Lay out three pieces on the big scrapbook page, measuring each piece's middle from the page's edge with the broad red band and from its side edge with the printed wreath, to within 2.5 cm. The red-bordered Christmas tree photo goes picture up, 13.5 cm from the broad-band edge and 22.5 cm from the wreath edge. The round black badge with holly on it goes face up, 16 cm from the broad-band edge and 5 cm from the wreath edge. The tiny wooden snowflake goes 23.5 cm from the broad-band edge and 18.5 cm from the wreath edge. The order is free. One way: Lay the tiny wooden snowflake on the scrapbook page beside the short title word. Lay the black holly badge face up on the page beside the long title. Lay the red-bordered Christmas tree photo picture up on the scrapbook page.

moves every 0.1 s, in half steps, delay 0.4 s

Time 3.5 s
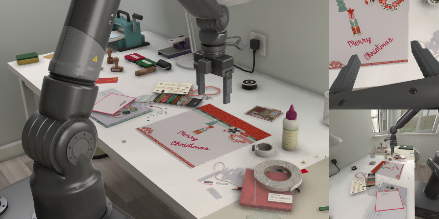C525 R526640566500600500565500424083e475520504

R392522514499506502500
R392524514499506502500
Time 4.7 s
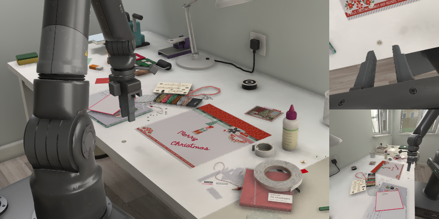C525 R463658574501600499555499417030e453518511

hold
R502498501
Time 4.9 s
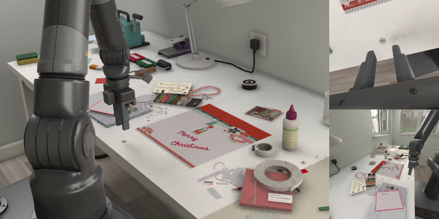C525 R461665574501600499555499416030e452521517

hold
R500500500500498500494
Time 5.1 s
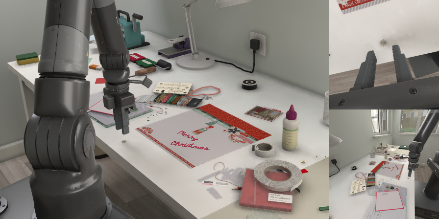C525 R460666574500600499555499416030e452523520

R500514500
R501536504500500500500
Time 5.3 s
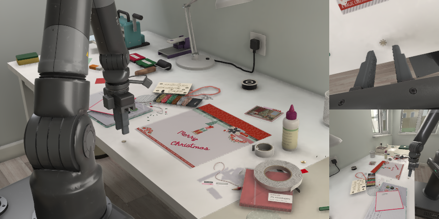C525 R460666574500600500554500416030e452522519

R501546504
R499538502
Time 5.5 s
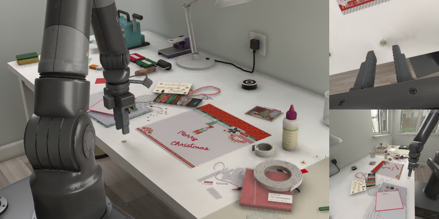C525 R460666574500600500554500416030e452523519

R500526500
R500520500
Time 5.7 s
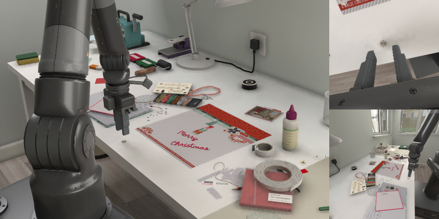C525 R460668574500600500555500416028e452523520

R500512500
R500506500
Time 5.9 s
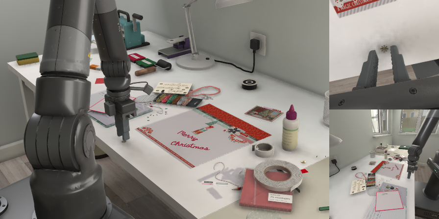C525 R460673575500600500554500416024e453526524

hold
hold
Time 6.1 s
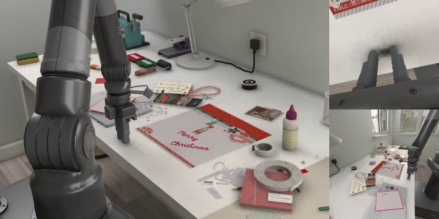C525 R460675574500600500554500416024e453527526

R500504500500500500497
R500502500500500500486
hold
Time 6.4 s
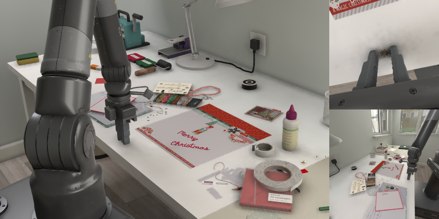C525 R460676575500600500554500416024e453528527

hold
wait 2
R500496500
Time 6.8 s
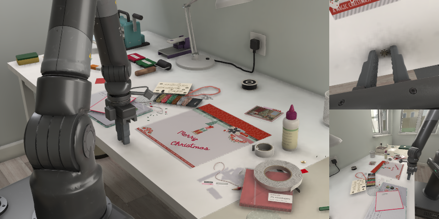C525 R460676575500600500554500416019e454528527

R500486500
R500468500
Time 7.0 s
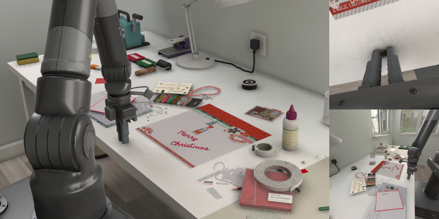C525 R460676575500600500554500416012e453528527

R501458498
R500468500
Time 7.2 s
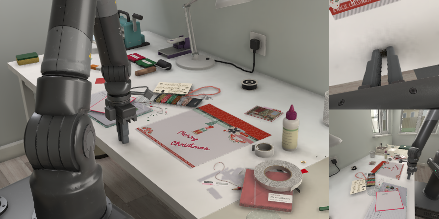C525 R460676575500600500554500416012e453528527

R500486500
R500498500
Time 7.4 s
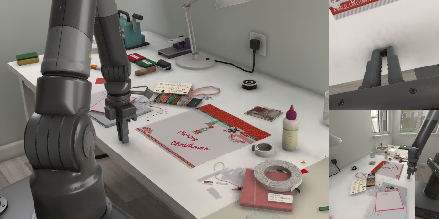C525 R460675575500600500554500416012e453527526

hold
hold
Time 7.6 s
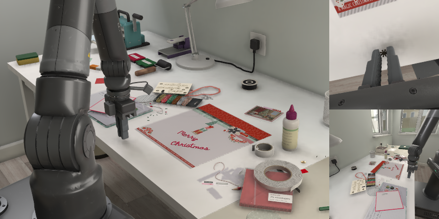C525 R460671575500600500554500416012e453525523

R532490505
R566482508
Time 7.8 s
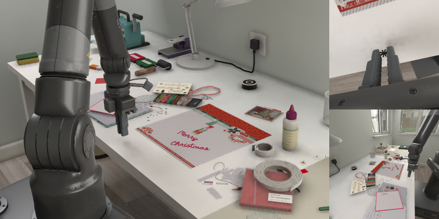C525 R460669575500600500554500416012e452524522

R596482512
R602490514
R606498515
